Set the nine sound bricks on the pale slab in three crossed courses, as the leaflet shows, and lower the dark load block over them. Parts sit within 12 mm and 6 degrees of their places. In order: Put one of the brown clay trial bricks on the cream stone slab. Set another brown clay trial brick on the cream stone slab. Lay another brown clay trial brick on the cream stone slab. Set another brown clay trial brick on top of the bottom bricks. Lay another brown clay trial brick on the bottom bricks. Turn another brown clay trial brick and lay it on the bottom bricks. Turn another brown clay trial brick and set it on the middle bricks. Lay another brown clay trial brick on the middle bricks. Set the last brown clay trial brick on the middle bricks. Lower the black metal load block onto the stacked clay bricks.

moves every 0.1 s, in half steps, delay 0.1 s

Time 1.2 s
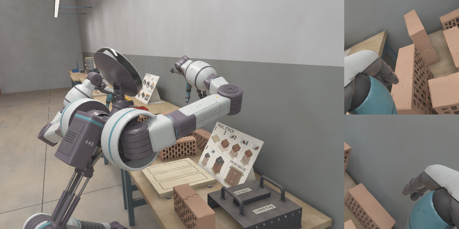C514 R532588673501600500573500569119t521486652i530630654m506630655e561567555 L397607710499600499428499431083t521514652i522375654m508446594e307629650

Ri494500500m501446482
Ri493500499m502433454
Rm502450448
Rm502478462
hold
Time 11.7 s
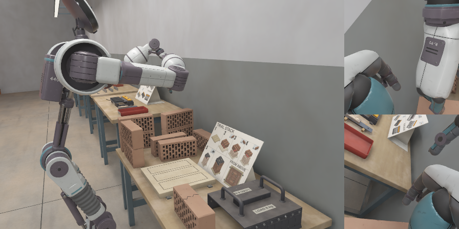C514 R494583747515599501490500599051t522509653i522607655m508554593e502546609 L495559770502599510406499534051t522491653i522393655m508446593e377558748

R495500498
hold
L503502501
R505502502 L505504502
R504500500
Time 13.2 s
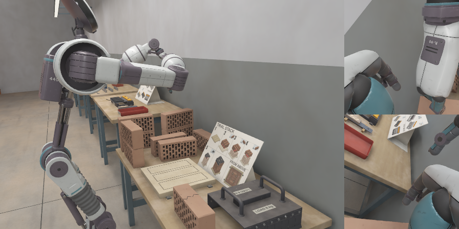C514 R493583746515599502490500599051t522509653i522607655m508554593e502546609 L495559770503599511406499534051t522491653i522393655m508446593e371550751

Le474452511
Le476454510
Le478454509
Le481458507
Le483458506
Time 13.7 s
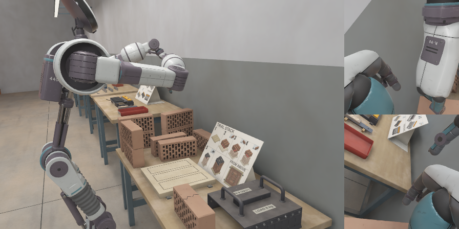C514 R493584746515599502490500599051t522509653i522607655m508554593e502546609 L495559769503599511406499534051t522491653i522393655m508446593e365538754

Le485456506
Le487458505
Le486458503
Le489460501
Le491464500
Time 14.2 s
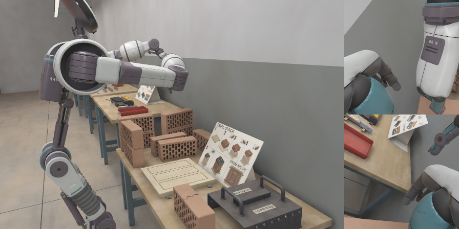C514 R493583747515599502490500599051t522509653i522607655m508554593e502546609 L495559770503599511406499534051t522491653i522393655m508446593e362526755

hold
hold
hold
hold
hold
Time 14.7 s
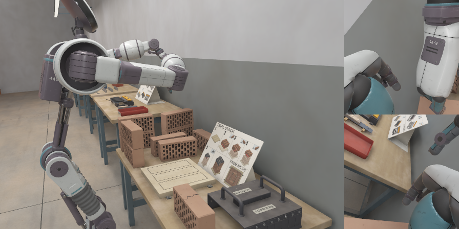C514 R493583747515599502490500599051t522509653i522607655m508554593e502546609 L495559770503599511406499534051t522491653i522393655m508446593e361522755

R496524502500490500500 L532530497502512499500
R492550506501482497500e498512501 L564562494504526498500
R496566509501478497500e501506502 L580588493504532498500e585532490
R502560508501478497500e500504500 L574588496504532498500e579532487
R498558505501478497500e498500501 L559590497504532498500e572538483
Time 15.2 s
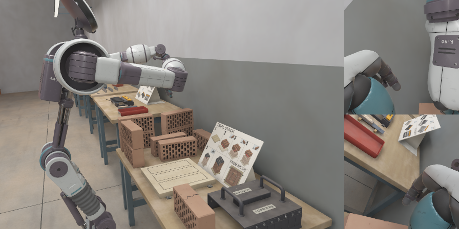C514 R492594748516599504477500597051t522509653i522607655m508554593e501548609 L507572769506599512413500550051t522491653i522393655m508446593e372526754

R492560502501476497500e499492503 L545596495505532497500e567546481
R492554502502478499500e500492504 L534600496504530495500e557548480
R496550502502480499500e495508503 L529604496504530495500e553548477
R498554501502482499500e490528503 L524612499503530496500e553552475
R501554502502482499500e488534504 L520608499503530496500e550552474
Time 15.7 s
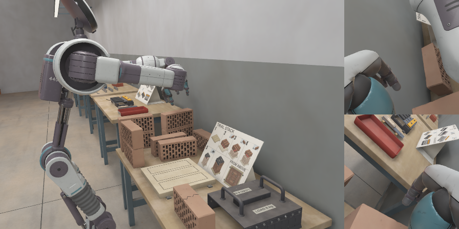C514 R491608749517598508458500591051t522509653i522607655m508554593e501548610 L518599768512599512431500573051t522491653i522393655m508446593e389538749

R500548500501482497500 L512598501504528498500e545546474
R499538498501484497500 L504582500504524498500e537538476
R499520498 L500548500504514498500e521522485
Le506506495
R497500499
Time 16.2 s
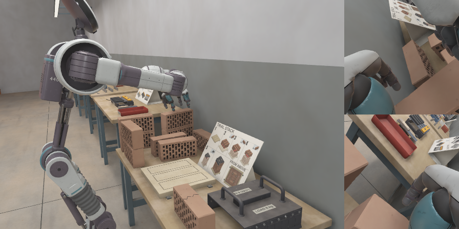C514 R491618749517598511447500585051t522509653i522607655m508554593e498555611 L520619768517598510447500585051t522491653i522393655m508446593e400549743

L499502498
hold
hold
R500520500 L496522497
R497538499500498500500 L493540495
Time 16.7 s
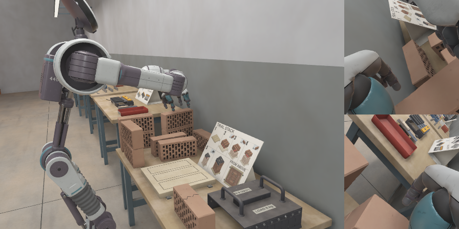C514 R491618749517598511447500585051t522509653i522607655m508554593e498555611 L520619768517598511447500585051t522491653i522393655m508446593e400549743

R495544498 L493548495
R498532501500500500500 L498534501
R500526500 L500530500
R499528498 L499530498
R500524500 L499526498
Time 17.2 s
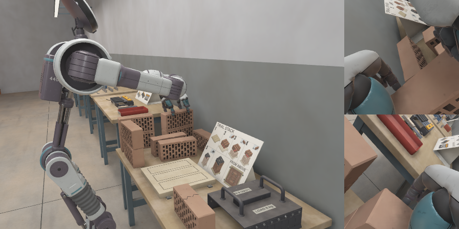C514 R490628749517598510447500585051t522509653i522607655m508554593e495560611 L519629767517598511447500585051t522491653i522393655m508446593e400554741

R500524500 L500524500
R500516500 L500518500
hold
hold
hold
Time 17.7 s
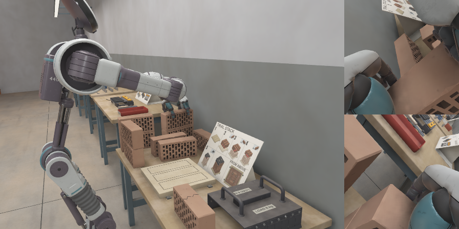C514 R490632749517598510447500585051t522509653i522607655m508554593e494563612 L519634767517598511447500585051t522491653i522393655m508446593e401556740

hold
hold
R498500501 L500498500
R497500499
hold
hold
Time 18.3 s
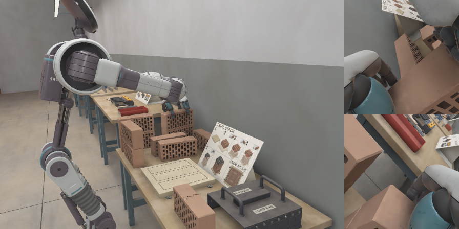C514 R490632749517598510447500585051t522509653i522607655m508554593e494563612 L519633767517598511447500585051t522491653i522393655m508446593e401556740

L499500498
hold
Rt500505500i500497500 Lt500496500i500503500
Rt500506500i500495500 Lt500495500i500505500
Rt500506500 Lt500495500
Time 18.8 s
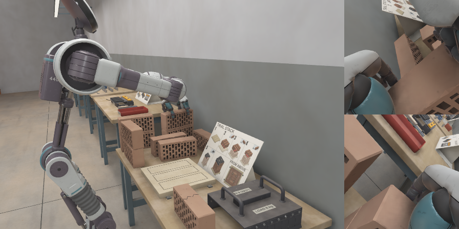C514 R490632748517598510447500585050t522510653i522607655m508554593e494563611 L519633766517598511447500585050t522490653i522393655m508446593e401556741

Rt499500500i500495500 Lt499500500i500505500
Rt500506500i500494500m500500499 Lt500494500i500506500
Rt501520498i502481498m500500496 Lt501480498i502519498m501500497
Rt502534495i503469495 Lt502466495i503531495m501501496
Rt502538494i504466494m500500496 Lt502463494i504534494
R500494500t503539493i505464493m500500496 L500494500t503461493i505536493m500500496
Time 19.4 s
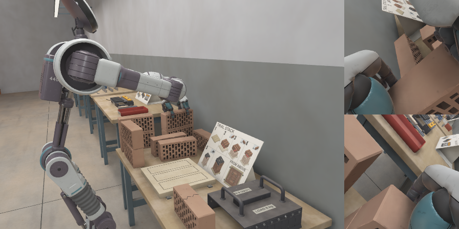C514 R490632748517598510447500585044t521513653i521601654m508554590e494563611 L519633767517598511447500585043t521487653i521399654m509447590e401556741

R499484498i505464493m500500496 L501484497i505536493m500500496e498486505
R499472489m500500496 L501472488m500500496e489482510
R498458474m500500496e529476474 L499458471499502498500m500500496e480480515
R497448450e542472451 L498446447
R494440422501502502500m500500496e553476428 L496448419500502500500m500500496
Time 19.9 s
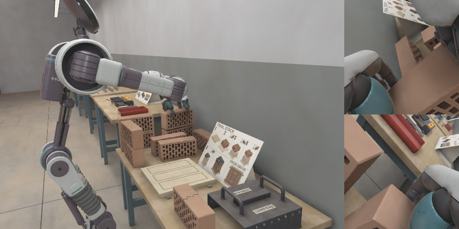C514 R491628746517598510447501585043t523514654i522602655m508554584e498561609 L519630764517598510447500585043t522486653i522399655m509447584e399554742

R494450400501504502500e558486407 L494450395
R495466390m500501497e555490397 L495462386497504499500m500499497
R498476386500502500500e550490396 L497470385
R499476388499502503500e544490397 L498478382497504499500
R497474389499502503500e536490396 L496476383m500498498
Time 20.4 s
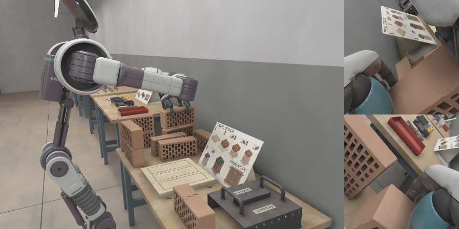C514 R490620719518598510449500586044t523514654i522601655m508555580e512557585 L520622737517598510449500586043t522486653i522399655m509446580e391550746

R496472387499504503500e530488397 L496472383497504499500
R495472386t500538492m500500499e525486395 L496472383497504499500
R498476386500502500500e520488395 L495474381497504499500
R498476386500502500500e515486393 L496474383
R499474388499504503500e510484393 L496474383497504499500
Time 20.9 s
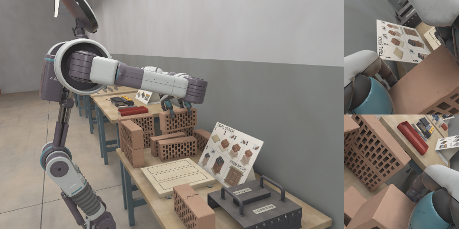C514 R490616690518598510452500588044t524514653i522602655m508555579e520554557 L520617707517598510452500588044t522486653i522399655m509444578e391548746

R499472388e505482392 L496474383
R499474388498502501500e501482392 L496474383498504501500
R499474388500502500500e495482390 L496472383
R499474388500504500500e490478388 L496474383499504498500
R499476388e483478387 L494478384499504498500
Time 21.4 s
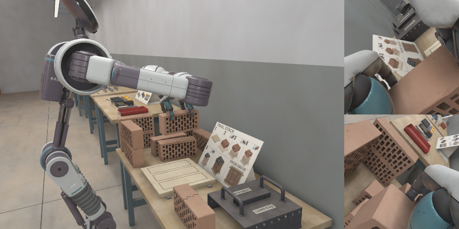C514 R490612661518598509454500589044t524514653i522602655m508555579e520551528 L520613677517598509454500589044t521486653i522399655m509444578e400547744

R499476388500502500500e476474387 L496476383497504499500
R501484387500504500500t499537492e468476386 L496482383497504499500
R501496387e462480387 L494496384
R501512392499502503500e456484392 L495512386500504500500
R501528396499502503500e451488397 L495528390
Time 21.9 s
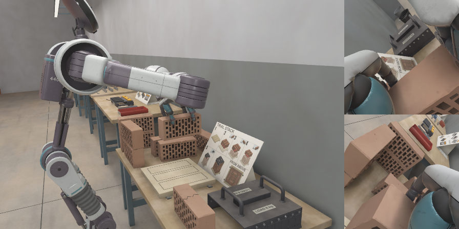C514 R490611632518598509457500590044t523515653i523602655m508555579e513546497 L521612647518598509457500590044t521486653i522399655m509444578e413547737

R503540400500504500500e446492404 L495538395497504499500
R501550401e443494410 L494548397497504499500
R500550403500502500500e442488417 L496550401499504498500
R501552405500504500500e443484424 L494550402
R500554403e441484429 L494554400499504498500
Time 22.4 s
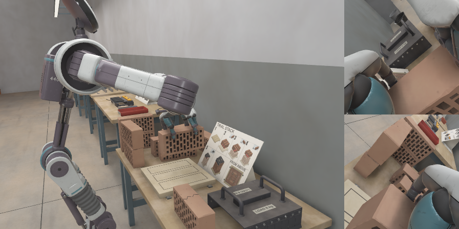C514 R490624606518598508459500591044t523515653i522602655m508555579e499544472 L521626620518598508459500591044t521486653i522399655m509444578e427555725

R502554402e442480435 L494552400
R502552407499502498500e447478444 L496550405499504498500
R500550417499504498500 L494548413
R500544435 L494542431
R501536454 L494534454
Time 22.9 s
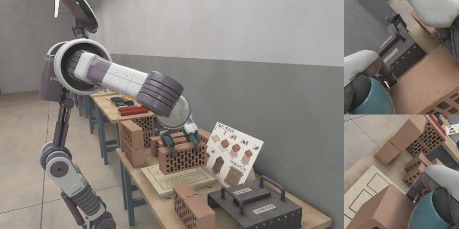C514 R490640583518598507461500592044t523515653i523602655m508555579e485540455 L521641596518598508461500592044t521486653i522399655m509444578e438567709

R503522476 L494522476
Rt498537492
R502494499 L495494498
hold
hold
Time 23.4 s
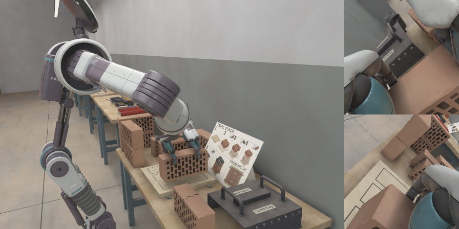C514 R490645578518598507461500592044t523515653i523602655m508555579e482539452 L522647592519598508461500592044t521486653i522399655m509444578e439572704

R499510503 L491510500498502501500
R496528505501502502500 L490528503
R496532505 L490536503501502502500
R500522504 L495524503
R501516502t501537493 L496514500
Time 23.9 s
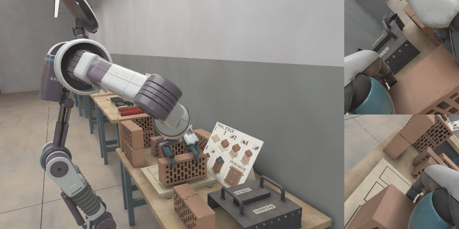C514 R489652579517598507462500593044t523515653i523602655m508555579e484542454 L521654592518598507462500593044t521486653i522399655m509444578e438575703

R500514500 L493512499
R500506500 L493506499
hold
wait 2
R501502502t500519498i501481498 L496504500t501481498i502519498
Rt500501500i500500501 Lt500499500i500500501
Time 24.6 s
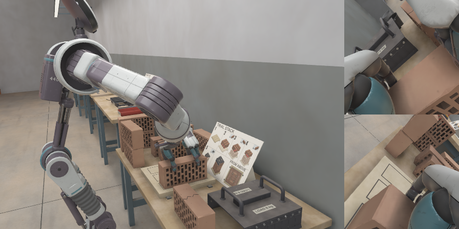C514 R489655579517598507462500593044t523515653i523602655m508555579e485544455 L521657592518598508462500592044t522486653i522398655m509444578e438577702

Rt500499500i500501500 Lt500501500i500499500
R503502501i500501500
Rt500501500i500501500 Lt501500500i501500500
Rt500501500i500501500 Lt501500500i500499500
Rt499497500i500505500m500500501 Lt501504500i500495500m500500501
